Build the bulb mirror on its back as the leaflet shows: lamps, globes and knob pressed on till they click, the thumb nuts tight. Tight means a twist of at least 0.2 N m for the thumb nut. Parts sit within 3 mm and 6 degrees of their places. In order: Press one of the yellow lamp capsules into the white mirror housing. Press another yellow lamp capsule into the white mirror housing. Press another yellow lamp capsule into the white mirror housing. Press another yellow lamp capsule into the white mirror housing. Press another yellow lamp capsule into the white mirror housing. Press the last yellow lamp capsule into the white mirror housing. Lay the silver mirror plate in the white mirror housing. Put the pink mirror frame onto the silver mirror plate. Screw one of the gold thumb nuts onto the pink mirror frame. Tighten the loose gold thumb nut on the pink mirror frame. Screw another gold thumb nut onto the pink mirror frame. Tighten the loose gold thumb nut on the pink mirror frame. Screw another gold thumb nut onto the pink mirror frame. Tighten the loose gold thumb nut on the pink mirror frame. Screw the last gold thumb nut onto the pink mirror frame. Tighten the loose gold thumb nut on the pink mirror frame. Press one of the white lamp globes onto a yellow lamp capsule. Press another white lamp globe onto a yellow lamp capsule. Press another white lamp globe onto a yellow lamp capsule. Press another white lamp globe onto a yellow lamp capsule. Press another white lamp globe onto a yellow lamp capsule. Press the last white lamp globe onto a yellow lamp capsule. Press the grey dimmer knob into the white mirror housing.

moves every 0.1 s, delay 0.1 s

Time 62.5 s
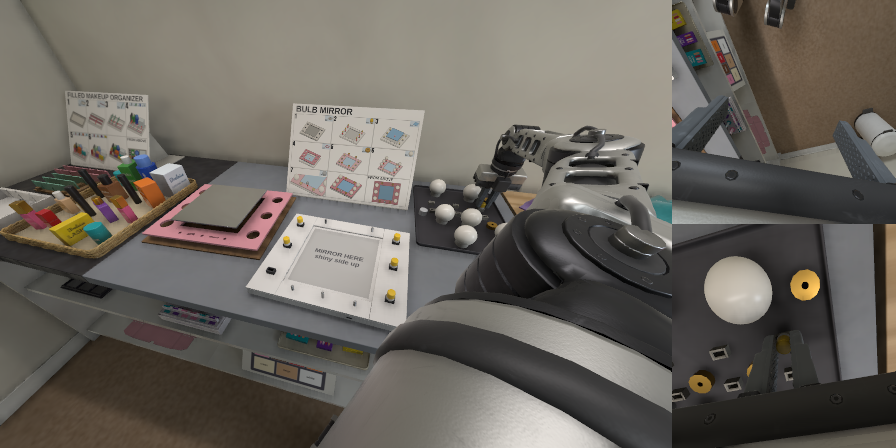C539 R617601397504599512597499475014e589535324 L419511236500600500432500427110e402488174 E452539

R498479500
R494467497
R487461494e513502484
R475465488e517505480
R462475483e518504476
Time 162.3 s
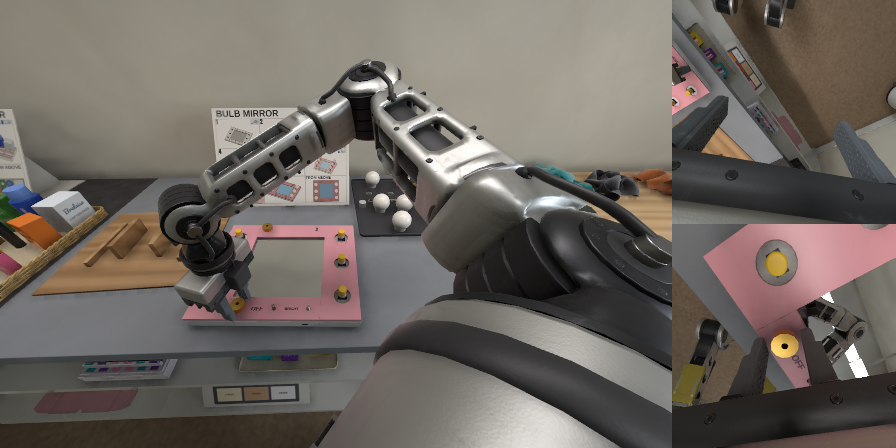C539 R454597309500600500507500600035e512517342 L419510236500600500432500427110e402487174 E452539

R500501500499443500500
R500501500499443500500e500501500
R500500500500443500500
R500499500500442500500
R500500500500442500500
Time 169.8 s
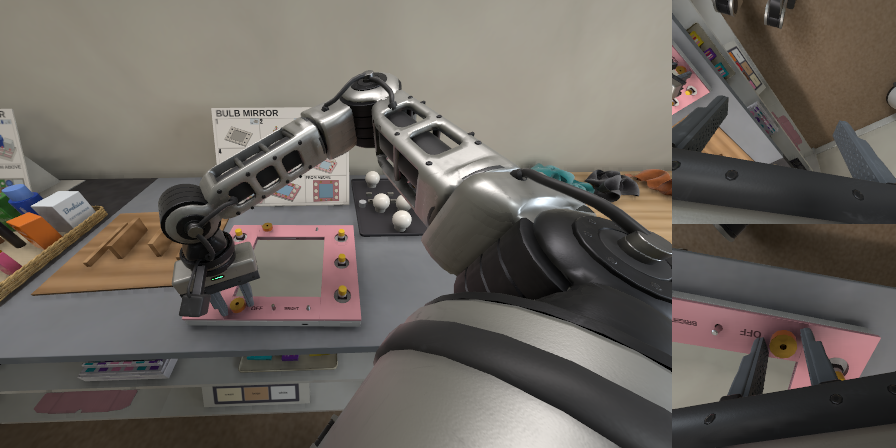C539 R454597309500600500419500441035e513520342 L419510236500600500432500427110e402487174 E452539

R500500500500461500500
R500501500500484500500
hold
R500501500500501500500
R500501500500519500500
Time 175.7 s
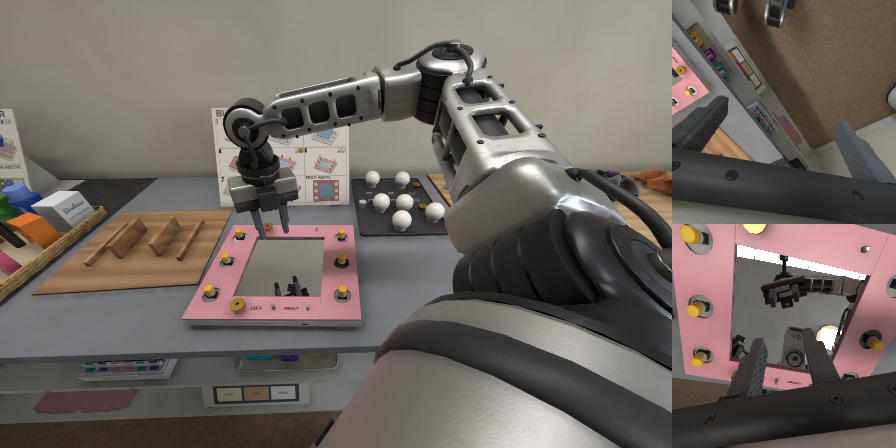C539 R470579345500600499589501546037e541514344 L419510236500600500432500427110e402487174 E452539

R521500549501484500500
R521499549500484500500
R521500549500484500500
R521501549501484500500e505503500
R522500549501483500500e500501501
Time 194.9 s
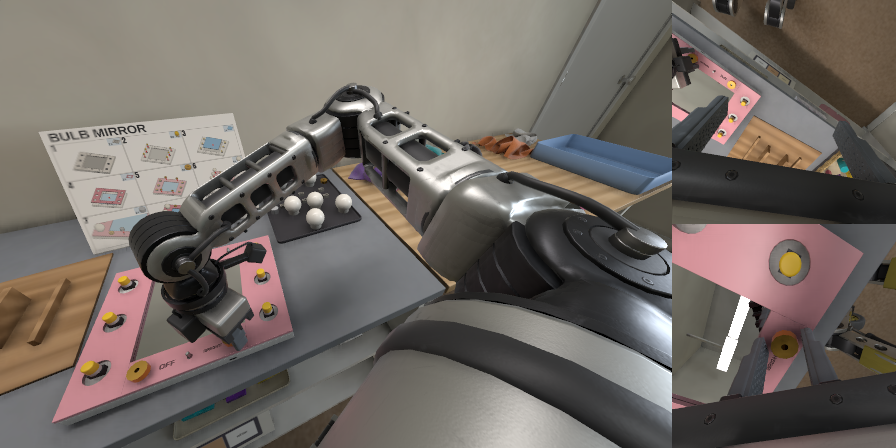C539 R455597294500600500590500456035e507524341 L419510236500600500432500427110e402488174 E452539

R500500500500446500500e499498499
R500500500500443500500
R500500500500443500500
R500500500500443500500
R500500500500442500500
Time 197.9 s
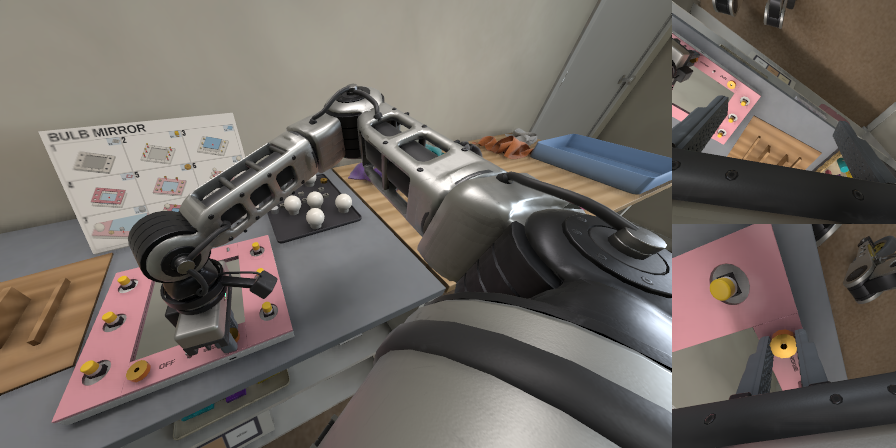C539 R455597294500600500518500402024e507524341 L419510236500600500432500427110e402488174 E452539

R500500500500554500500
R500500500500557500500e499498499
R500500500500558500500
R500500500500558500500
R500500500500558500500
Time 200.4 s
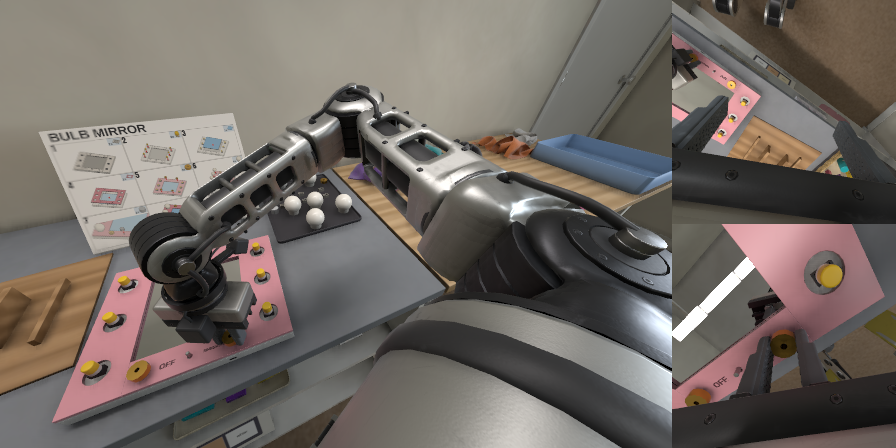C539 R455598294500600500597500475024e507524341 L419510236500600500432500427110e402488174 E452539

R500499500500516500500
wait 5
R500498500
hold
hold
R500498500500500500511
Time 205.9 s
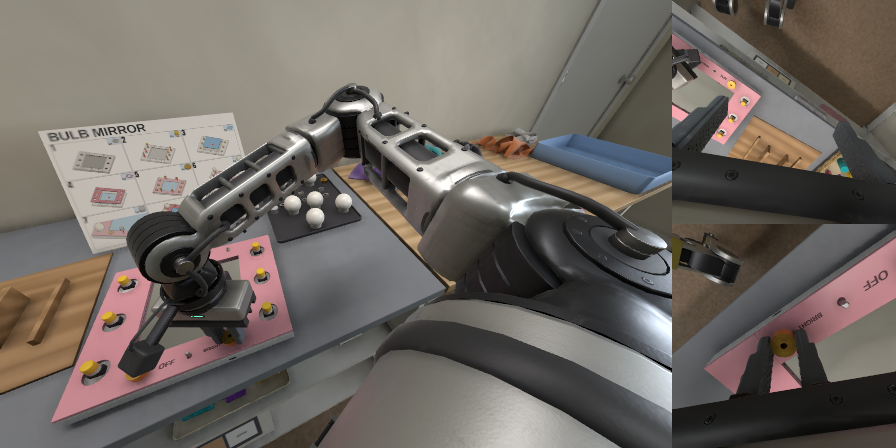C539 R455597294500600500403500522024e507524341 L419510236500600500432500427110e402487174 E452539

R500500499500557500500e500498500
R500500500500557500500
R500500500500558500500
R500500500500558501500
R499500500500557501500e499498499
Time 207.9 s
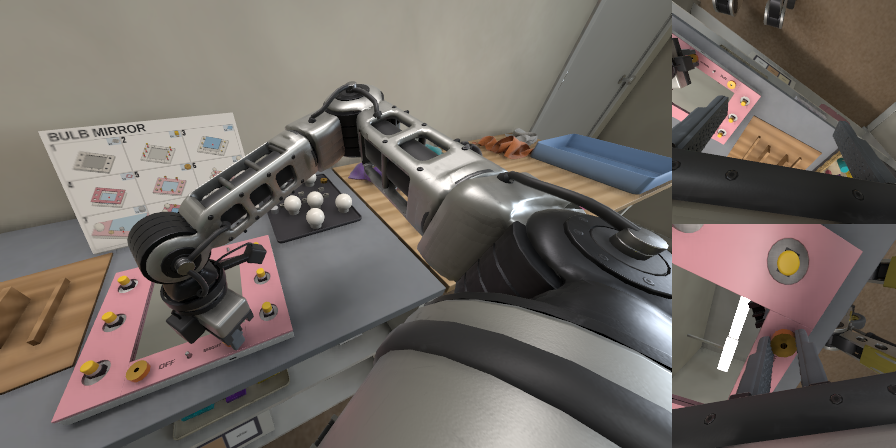C539 R455597294500600500588500452024e507523341 L419510236500600500432500427110e402488174 E452539

hold
R500499500500500500500
hold
R500501500500491500500
R500501500500470500500
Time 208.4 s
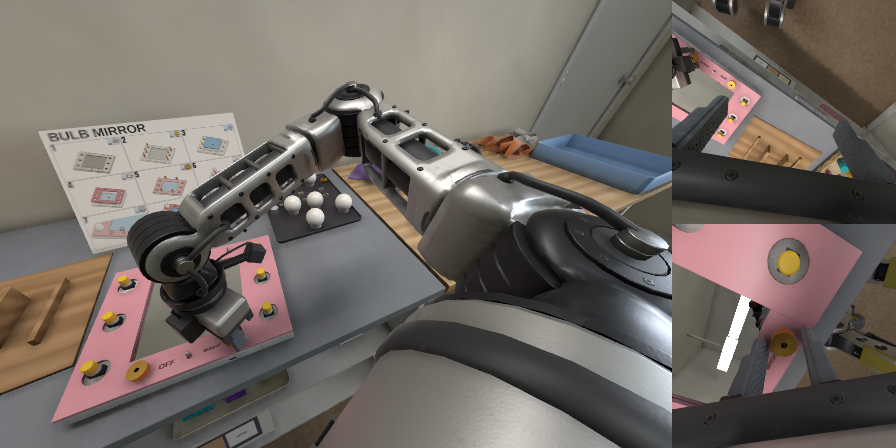C539 R455597294500600500590500457035e507523341 L419510236500600500432500427110e402488174 E452539

R500500500500451500500
R500500500500444500500
R500500500500443500500e500498500
R500500500500442500500
R500500500500442500500
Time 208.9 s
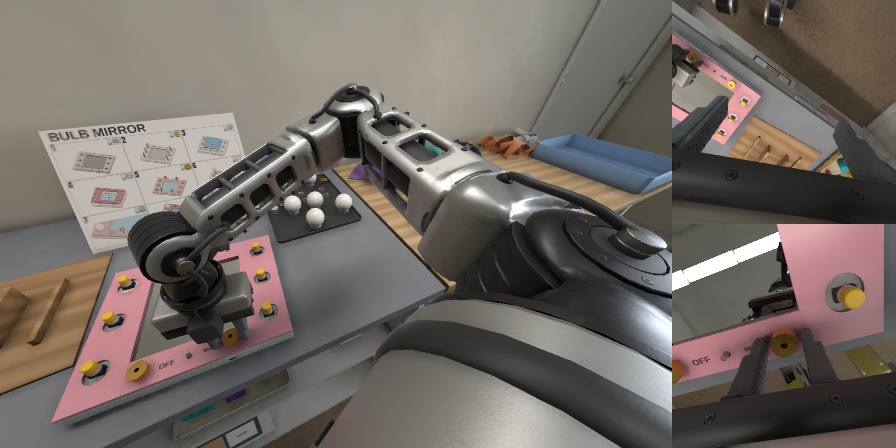C539 R455597294500600500586500551035e507524341 L419510236500600500432500427110e402488174 E452539

R500500500500443500500
R500500501500443500500
R500500500500442500500e500498500
R500500500500442500500
R500500500500443500500
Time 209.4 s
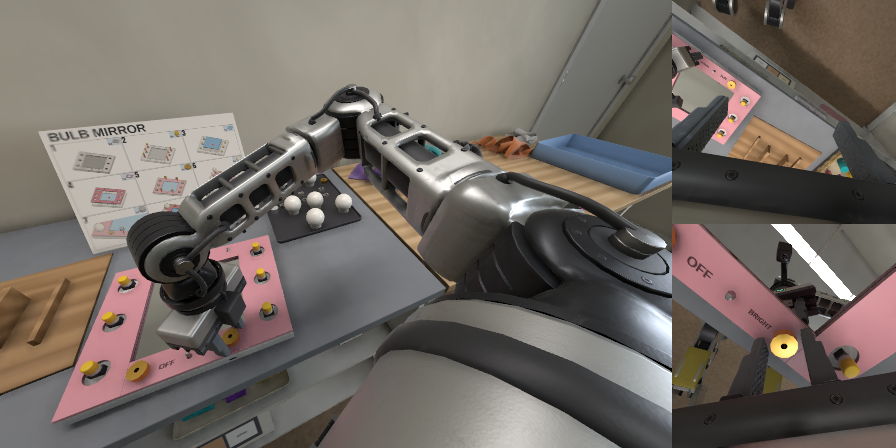C539 R455597294500600500498500600035e507524341 L419510236500600500432500427110e402488174 E452539

R500500500500443501500
R500500500500443501500e501498500
R500500500500442500500
R500500500500442499500
R500500500500443500500
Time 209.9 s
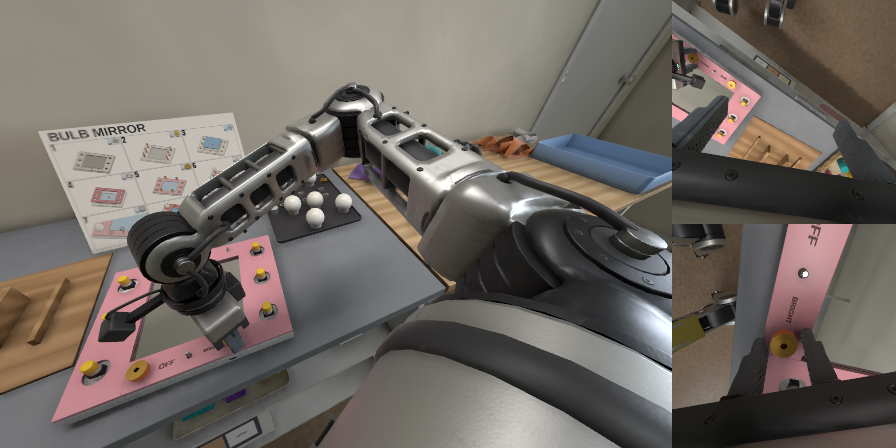C539 R455597294500600500412500547035e507524341 L419510236500600500432500427110e402488174 E452539

R500501500500443500500
R500501500500442500500e500498500
R500500500500442500500
R500499500500443500500
R500500500500443500500
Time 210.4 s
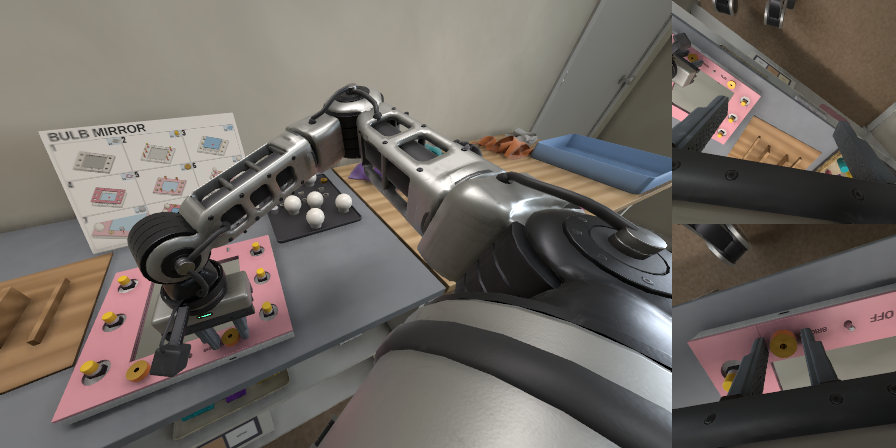C539 R455597294500600500422500438035e507524341 L419510236500600500432500427110e402488174 E452539

R500500500500443500500
R500500500500443500500e499498499
R500500500500442500500
R500500500500442500500
R500500500500451500465
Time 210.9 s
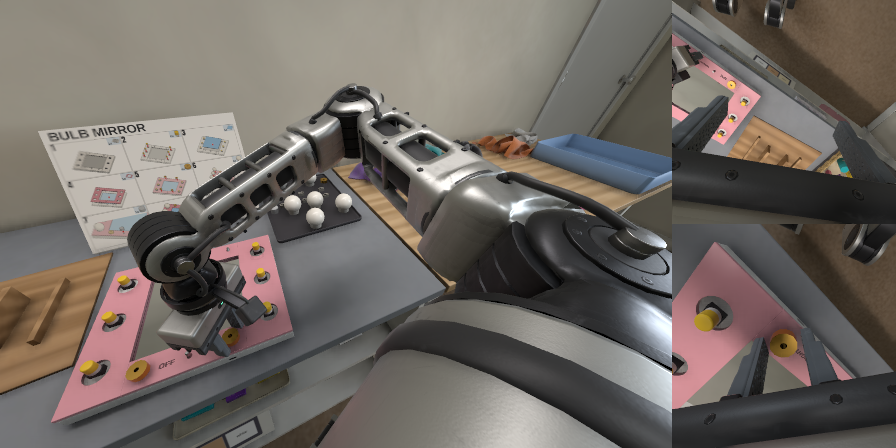C539 R455597294500600500505500400035e507524341 L419510236500600500432500427110e402488174 E452539

R500500500500473500500
hold
hold
R500500500500509500500
R500500500500532500500e499497499
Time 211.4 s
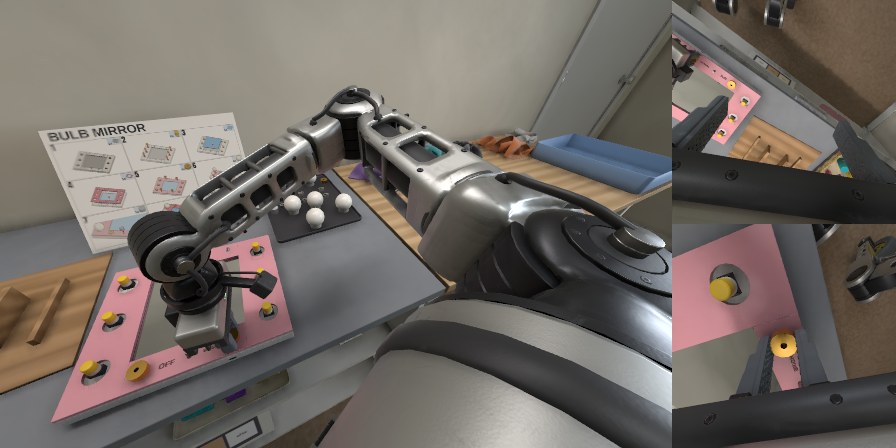C539 R455597294500600500524500403024e508525341 L419510236500600500432500427110e402487174 E452539

R500500500500551500500
R500500500500559500500
R500500500500560500500
R500500500500560500500e500498500
R500500500500560500500
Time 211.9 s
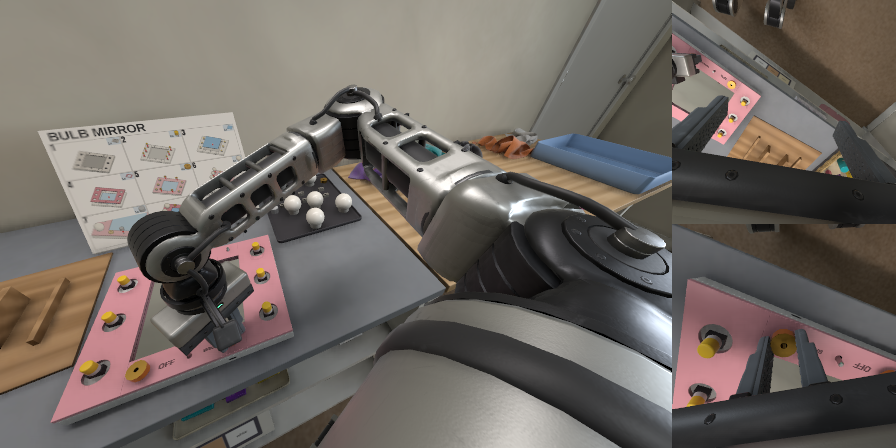C539 R455597294500600500422500437024e507524341 L419510236500600500432500427110e402488174 E452539

R500500500500560500500
R500500499500560500500
R500500499500560500500e500498500
R500500499500560500500
R500500499500560500500
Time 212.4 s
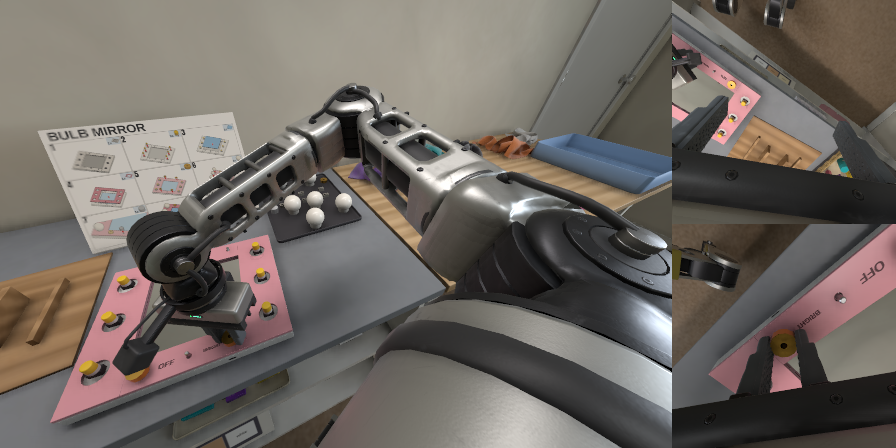C539 R455597294500600500405500531024e507523341 L419510236500600500432500427110e402487174 E452539

R500500499500560500500
R500500499500560500500e501499501
R500500500500560500500
R499500500500560500500
R499500500500560500500e501499501
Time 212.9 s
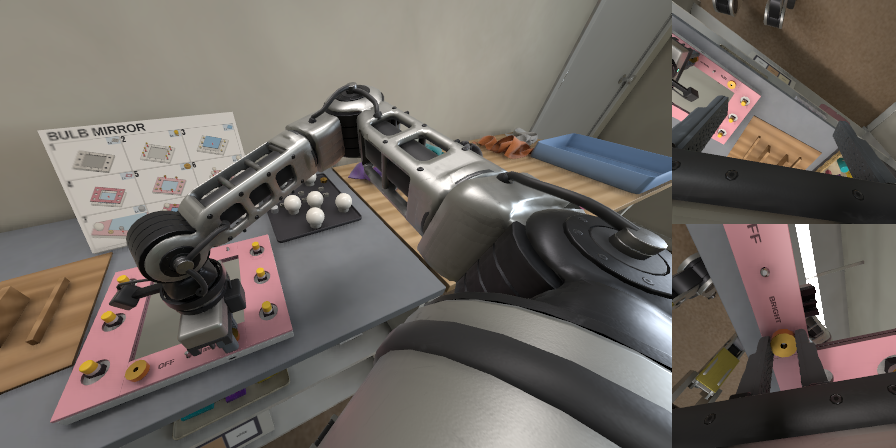C539 R456597294500600500485500599024e507524341 L419510236500600500432500427110e402487174 E452539

R499500500500560500500
R499500500500551500500
R499500500500529500500
hold
hold
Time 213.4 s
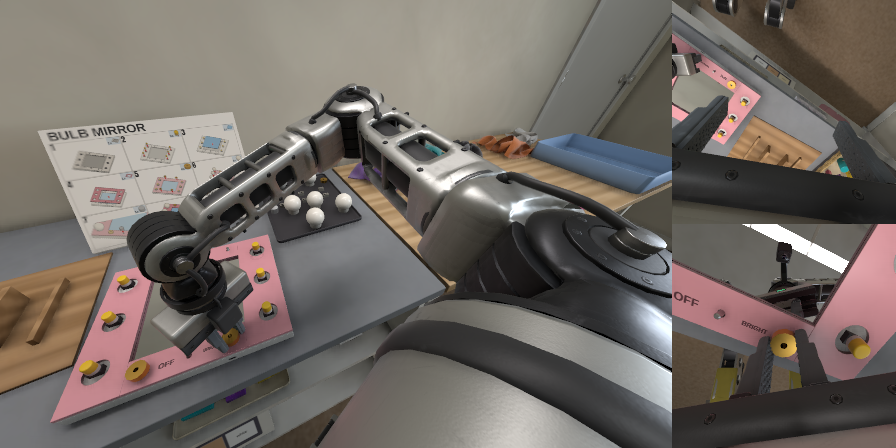C539 R455597294500600500551500586024e507524341 L419510236500600500432500427110e402487174 E452539

R499500500500524500500
R499500500500543500500e500497500
R499500500500534500500
hold
hold
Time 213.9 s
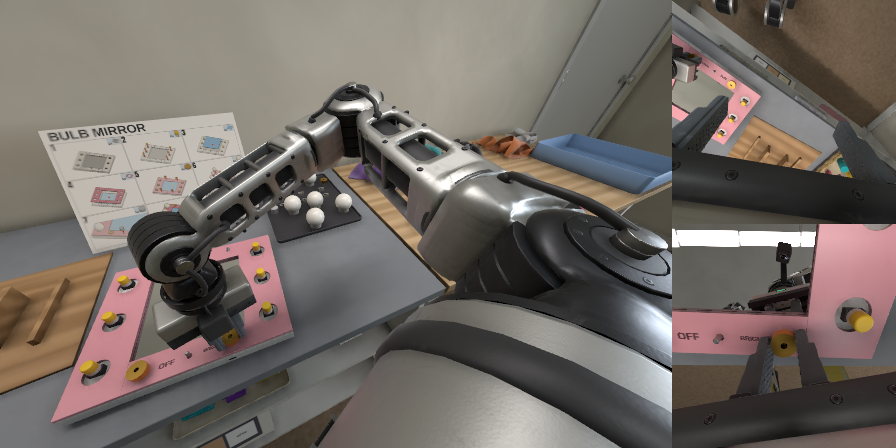C539 R455597294500600500580500559024e507524341 L419510236500600500432500427110e402487174 E452539

hold
R500500500500502500513
hold
hold
hold
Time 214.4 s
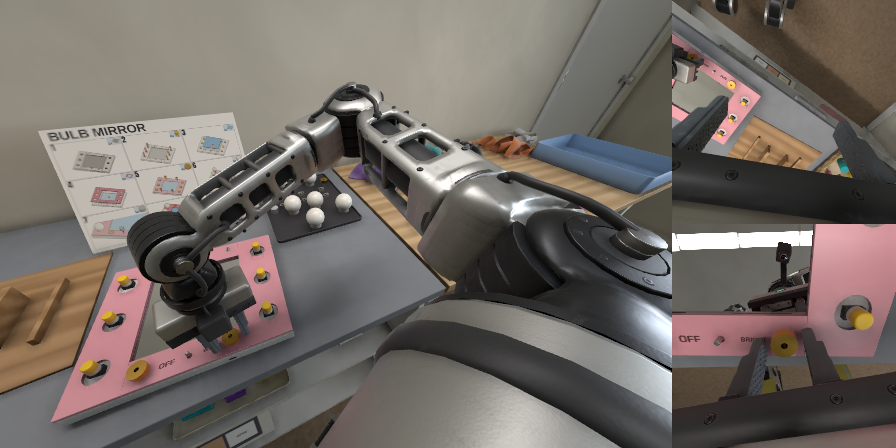C539 R455597294500600500582500558037e507524341 L419510236500600500432500427110e402487174 E452539

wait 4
R500501500
hold
hold
hold
R500494500
R500488500
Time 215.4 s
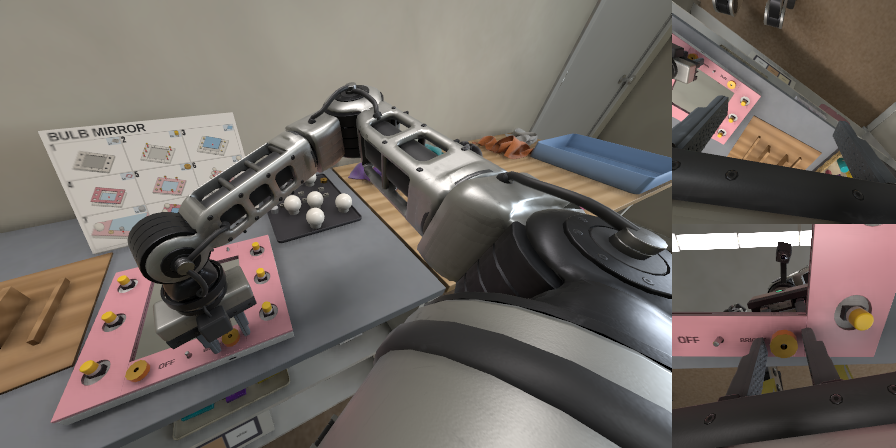C539 R456597294500600500582500558037e507523341 L419510236500600500432500427110e402487174 E452539

R500480500
R501477500
R500479500
R500486500
R500493500
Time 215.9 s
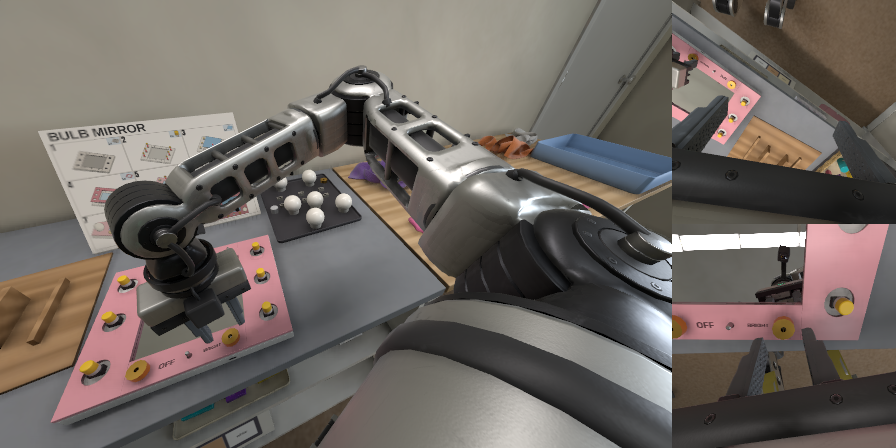C539 R455586294500600500582500558037e509518341 L419510236500600500432500427110e402487174 E452539

hold
R500500500
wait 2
B500500504
B500500512
B500500522
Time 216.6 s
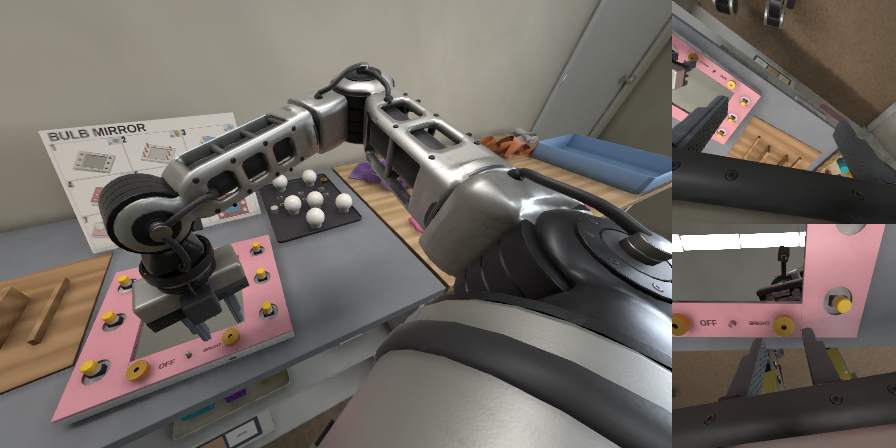C539 R455586294500600500582500558037e509518341 L419510236500600500432500427110e402487174 E452539

B500500531
B500500539
L500500499 B501500547
B501500554
R499500499 B501500561
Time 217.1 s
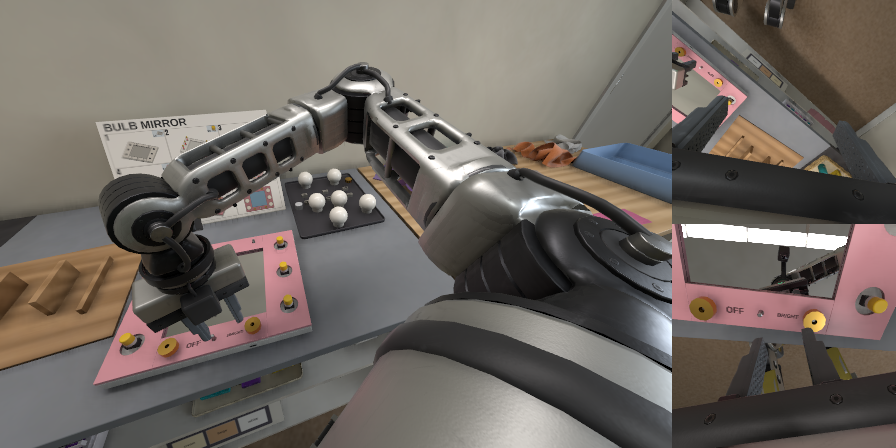C539 R455586294500600500582500558037e506518341 L419510236500600500432500427110e403488172 E452539

B500500567
B500500572
B501500576
B501500579
B501500581
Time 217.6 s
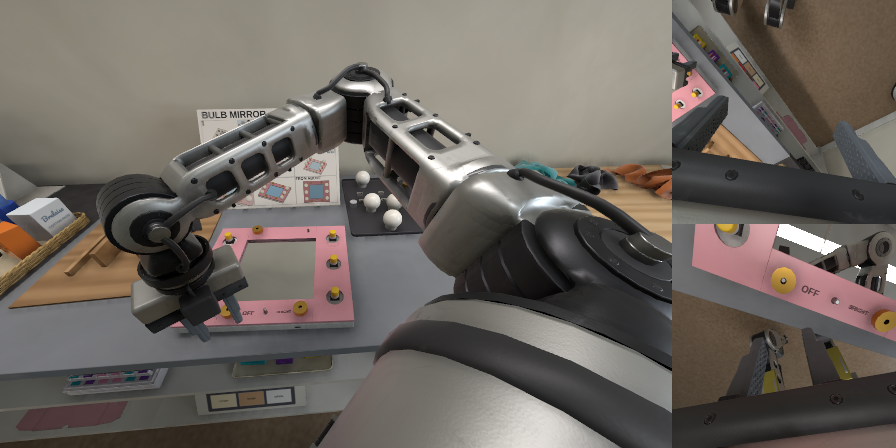C539 R455586294500600500582500558037e505518341 L419510236500600500432500427110e404488171 E452539

L500500499 B500500583
R500500500 B501500584
B501500583
B501500581
B500500578
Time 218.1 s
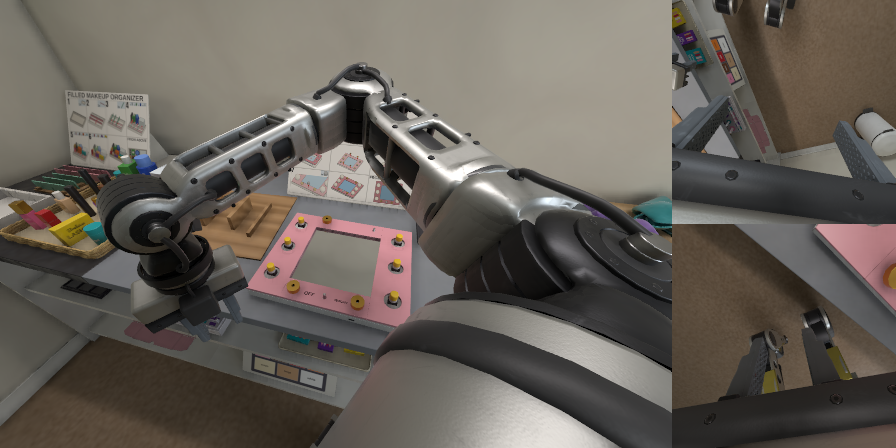C539 R455586294500600500582500558037e505518341 L419510236500600500432500427110e404488170 E452539

B500500575
B501500571
B501500565
B501500559
B500500552
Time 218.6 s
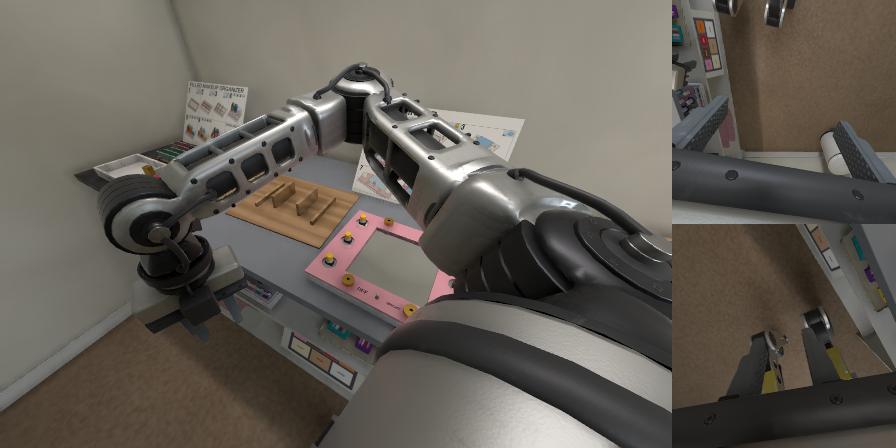C539 R455586294500600500582500558037e509518341 L419510236500600500432500427110e402488174 E452539

B500500545
L500500501 B500500537
B501500528
R501500501 B500500519
L500500501 B500500510
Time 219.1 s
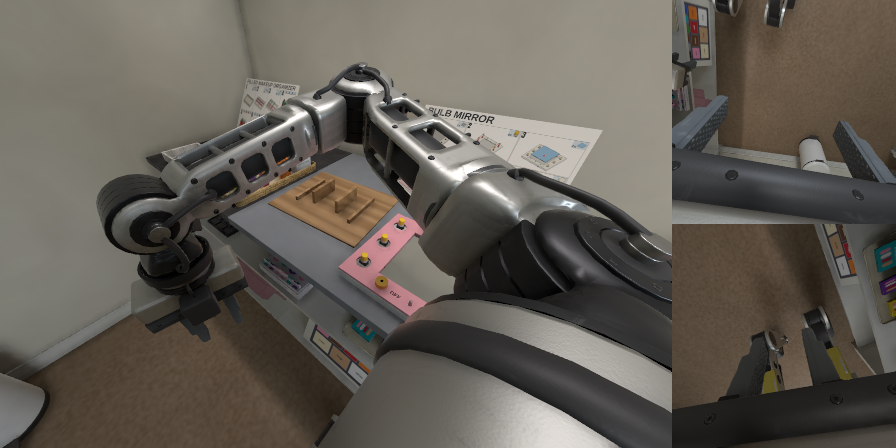C539 R455586294500600500582500558037e508518341 L419510236500600500432500427110e403488173 E452539

B497500504
B489500501
B477500502
B465500503
B454500505
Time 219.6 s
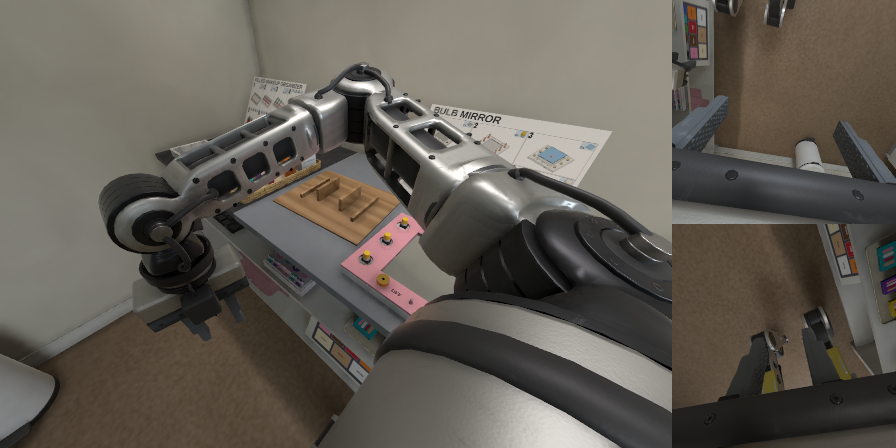C539 R456586294500600500582500558037e511518339 L419510236500600500432500427110e404487172 E453539

B446500506
B440500506
B436500506
B434499507
B435499507
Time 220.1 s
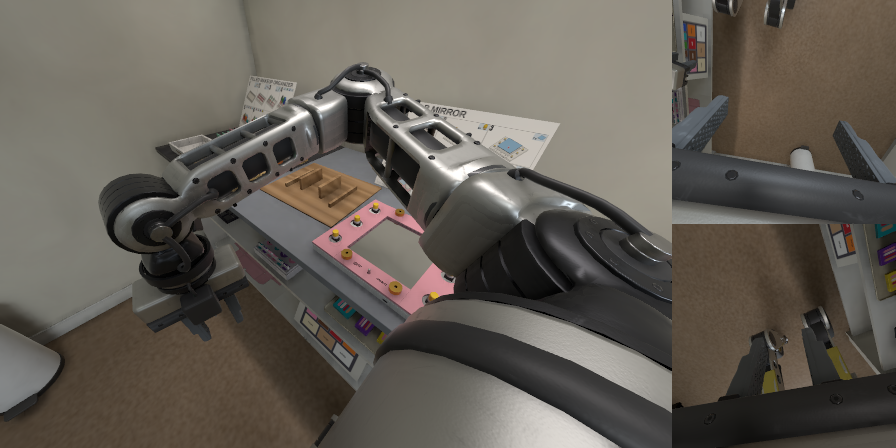C539 R456586294500600500582500558037e511518338 L419510236500600500432500427110e405488171 E452539

B438500506
B444500505
B452500505
B462500504
R499501501500500500500 B473500503
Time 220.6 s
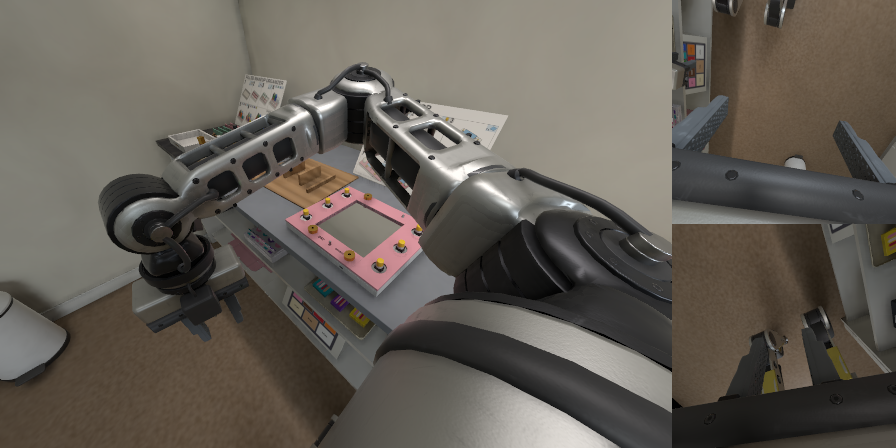C539 R455586294500600500582500558037e510518340 L419510236500600500432500427110e403488173 E452539

B485500502
B495500497
B499500486
R500500500 B498500470
R502500500 L501500501 B495500454
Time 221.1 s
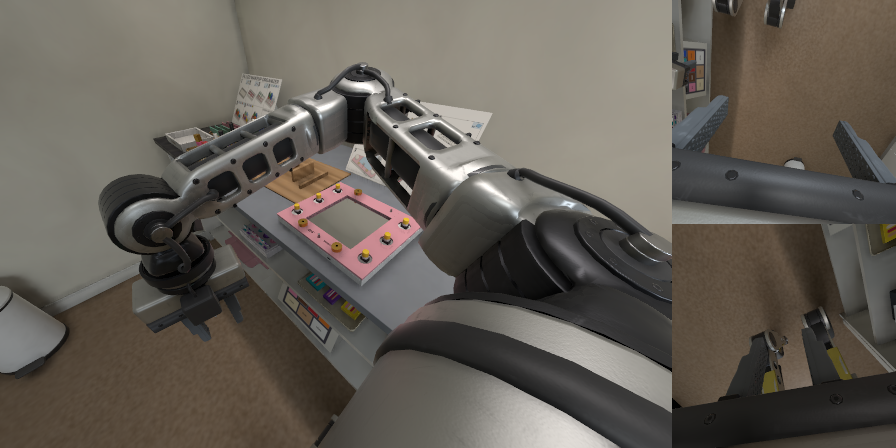C539 R456586294500600500582500558037e511518340 L419510236500600500432500427110e402488175 E452539

B493500441
R501500501 L501500501 B492500433
B492500430
B492501433
B493501440
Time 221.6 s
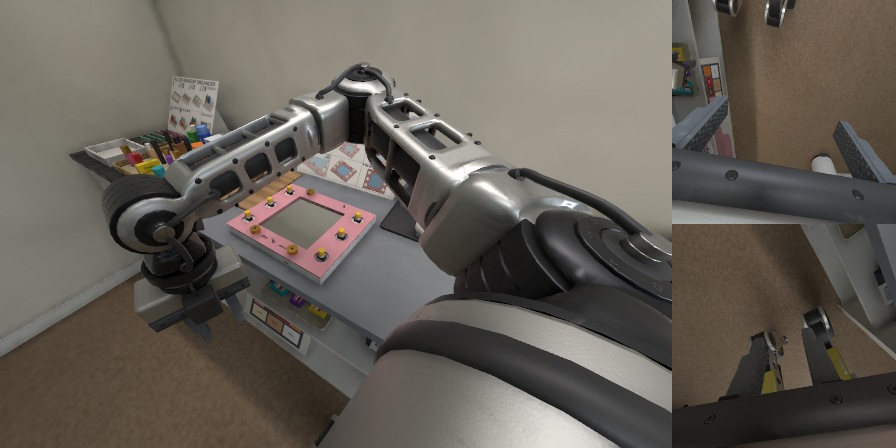C539 R456586294500600500582500558037e512518340 L419510236500600500432500427110e401487176 E452539

B495500450
B496500464
R499500500 B498500481
hold
L499500499
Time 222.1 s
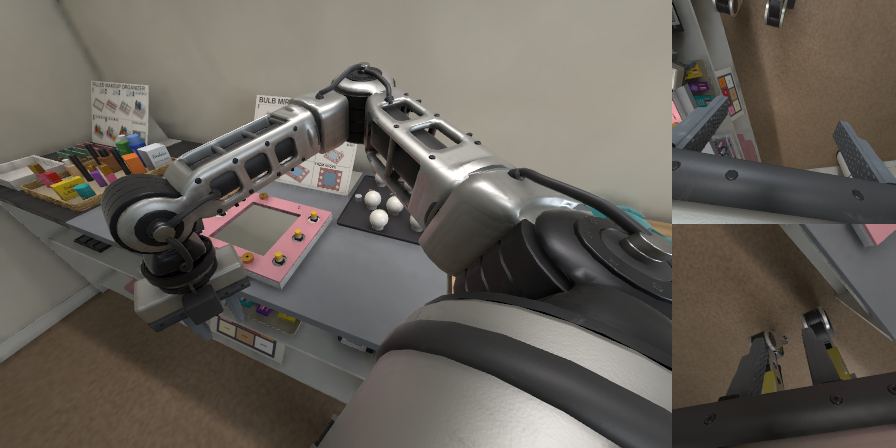C539 R456586294500600500582500558037e509518341 L419510236500600500432500427110e402487174 E452539

hold
R500500500
hold
hold
R505500509
R512500519501499501500
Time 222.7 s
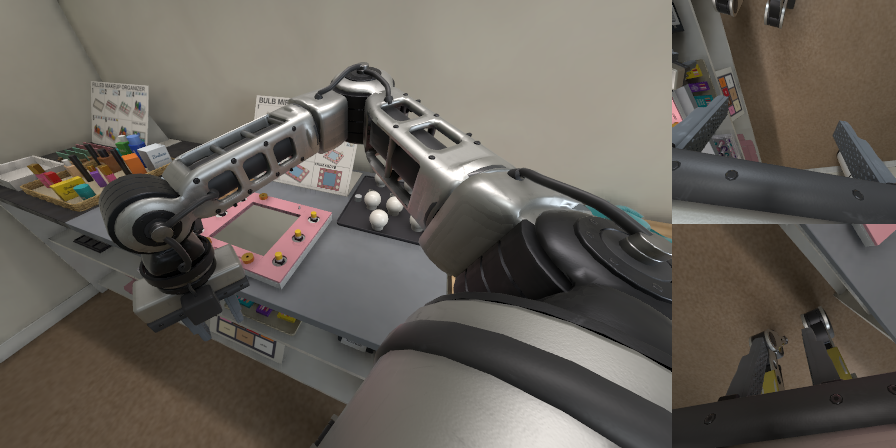C539 R456586295500600500582500558037e511518341 L419510236500600500432500427110e402487174 E452539

R520500532503499502500
R525500541503499502500
R529500545503499502500
R530500546504498503500
R531500546504498503500e556506500
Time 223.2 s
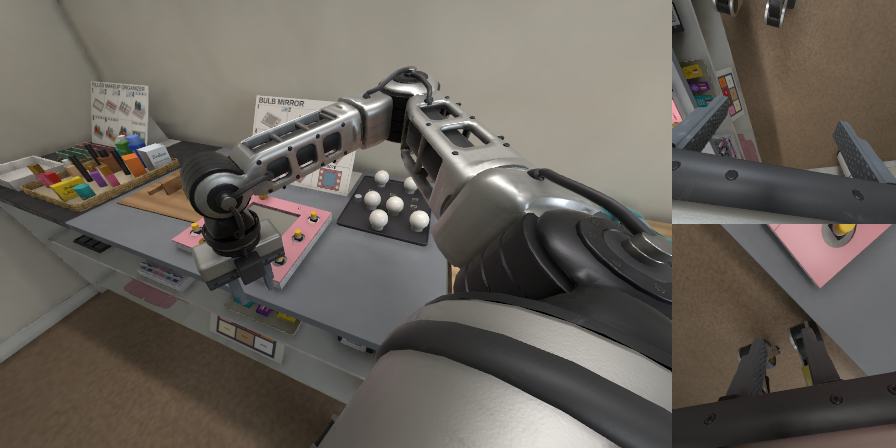C539 R468586314496600504580500559037e536521346 L419510236500600500432500427110e402487174 E452539

R532500546504499502500e556506496
R534500544504499502500e556509492
R535500543504498502500e554512488
R536500542504498502500e551514484
R536500542504499503500e548513479
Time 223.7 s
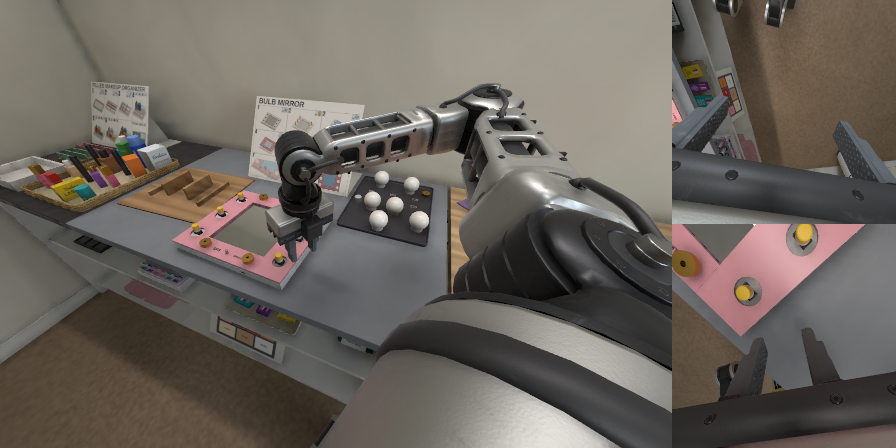C539 R488587340491599512578500562037e565527341 L419511236500600500432500427110e402488174 E452539

R537500541503499503500
R538499540503498503500
R540499539504498502500
R541500537504498502497
R541501536504499502500
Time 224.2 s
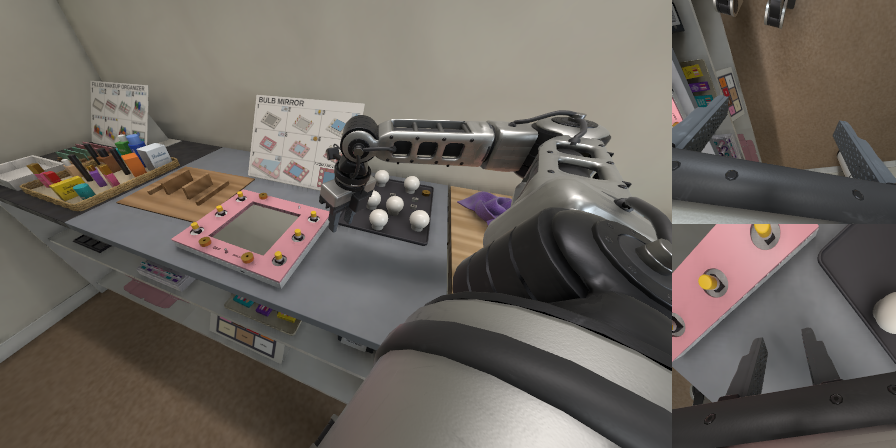C539 R509586361485597517576500565037e586534327 L419510236500600500432500427110e402487174 E452539

R542500536504499503500
R542500536504498503500
R542499535504498503500
R542500535504499503500e511507485
R542500535504499503500e507508489
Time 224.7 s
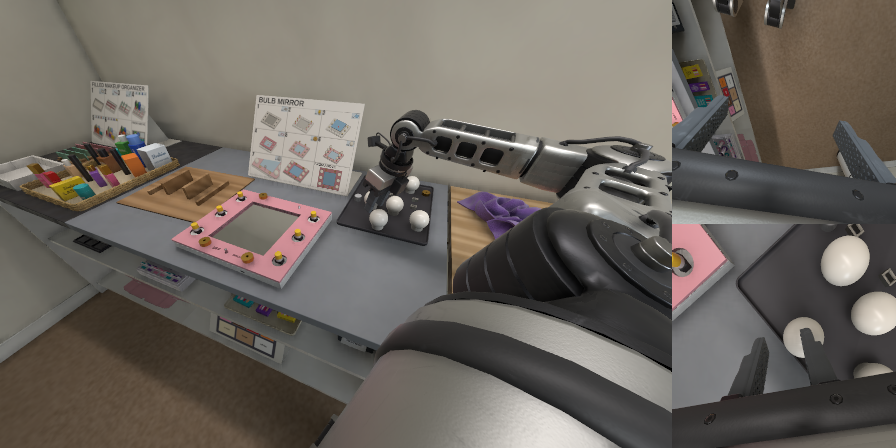C539 R530586378479595523575500567034e595538316 L419510236500600500432500427110e402487174 E452539

R542500536504498503500e505506492
R542500535503498503500e501504498
R543500535503499502500
R542499536504499502500
R542499536504498503500
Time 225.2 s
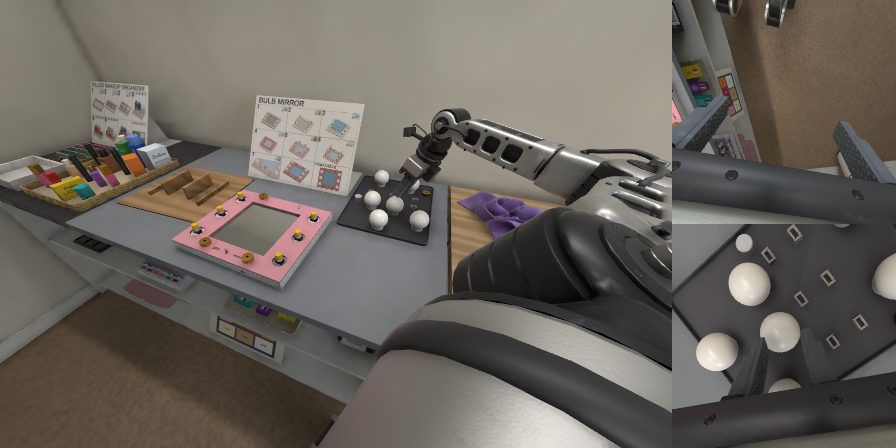C539 R553586396474593527573501568034e595540316 L419510236500600500432500427110e402487174 E452539

R542500535504498503500
R541500534504498503500
R538500533503499503500
R530500526503499502500
R520499518
